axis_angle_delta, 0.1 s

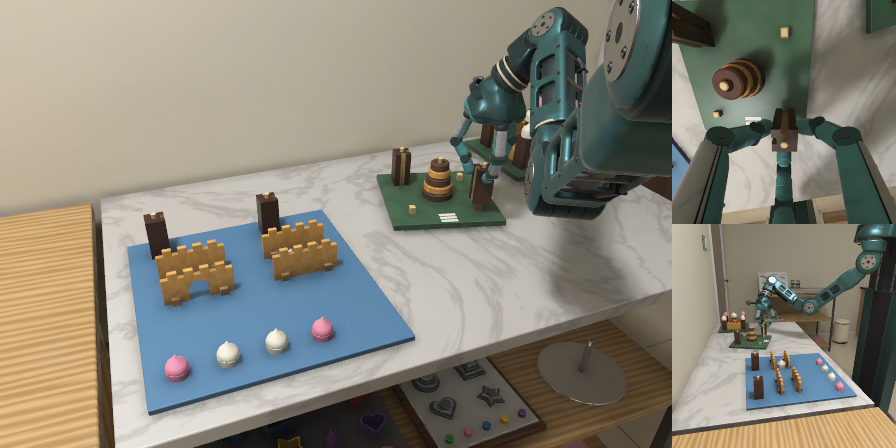R 482 -326 95, 2 1 -100, -88 -47 -2, 30, tips 0 -23 153, 21 12 153, -19 11 152. Base. Camera -66 398 514, 69 -51 -52, -60 -80 0

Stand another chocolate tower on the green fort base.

position: 0.0 0.0 -0.9; rotation: -0.77 -0.21 -0.60 0.1; gripper: 1.5; thumb: 0.1 1.0 -0.4; index: -0.9 -1.1 -0.5; middle: 0.5 -0.4 -0.2
base: 0.0 0.0 0.0
